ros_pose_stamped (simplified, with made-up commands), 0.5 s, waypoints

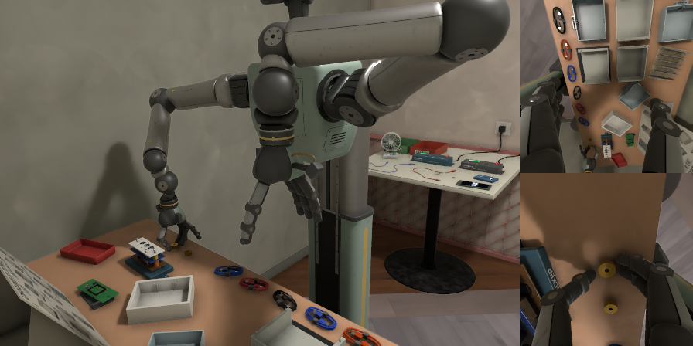R 352 -336 18, -1 -1 -100, -99 -14 1, 34, tips 0 -25 145, 23 23 146, 0 26 146, -23 87 141. L 414 322 349, 1 1 -100, 100 0 1, 126, tips 0 76 145, 23 -74 147, 0 -74 147, -23 -74 147. Base. Camera 812 806 645, -57 -77 -30, -79 61 -5
right_pose: {position: {x: 0.3521, y: -0.3362, z: 0.0178}, orientation: {x: 0.755, y: -0.655, z: -0.001, w: 0.008}}
right_gripper: {position: 0.0335}
right_thumb: {thumb_x: 0.0000, thumb_y: -0.0248, thumb_z: 0.1446}
right_index: {index_x: 0.0230, index_y: 0.0229, index_z: 0.1459}
right_middle: {middle_x: 0.0000, middle_y: 0.0265, middle_z: 0.1464}
right_ring: {ring_x: -0.0230, ring_y: 0.0869, ring_z: 0.1405}
left_pose: {position: {x: 0.4142, y: 0.3225, z: 0.3489}, orientation: {x: 0.707, y: 0.708, z: 0.006, w: 0.001}}
left_gripper: {position: 0.1261}
left_thumb: {thumb_x: 0.0000, thumb_y: 0.0757, thumb_z: 0.1449}
left_index: {index_x: 0.0230, index_y: -0.0741, index_z: 0.1465}
left_middle: {middle_x: 0.0000, middle_y: -0.0741, middle_z: 0.1465}
left_ring: {ring_x: -0.0230, ring_y: -0.0741, ring_z: 0.1465}
base: {forward: 0.0000, left: 0.0000, turn_left: 0.000}

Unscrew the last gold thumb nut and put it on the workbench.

right_pose: {position: {x: 0.3532, y: -0.3363, z: 0.0299}, orientation: {x: 0.755, y: -0.655, z: -0.001, w: 0.008}}
right_gripper: {position: 0.0410}
right_thumb: {thumb_x: 0.0000, thumb_y: -0.0326, thumb_z: 0.1445}
right_index: {index_x: 0.0230, index_y: 0.0261, index_z: 0.1468}
right_middle: {middle_x: 0.0000, middle_y: 0.0257, middle_z: 0.1463}
right_ring: {ring_x: -0.0230, ring_y: 0.1014, ring_z: 0.1297}
left_pose: {position: {x: 0.4142, y: 0.3224, z: 0.3490}, orientation: {x: 0.707, y: 0.708, z: 0.005, w: 0.002}}
base: {forward: 0.0001, left: 0.0001, turn_left: 0.000}
